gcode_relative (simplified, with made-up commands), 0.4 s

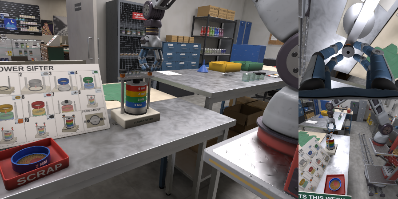R 870 -9 256, 0 0 -100, 89 46 0, 26, tips 18 -21 147, 18 21 147, -18 21 147, -18 -21 147. Base. Camera 115 541 382, 77 -57 -29, -58 -81 6

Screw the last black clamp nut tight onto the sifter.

G91 G1 X0.0 Y0.0 Z0.0 A-0.1 B0.1 C51.5 S26.1
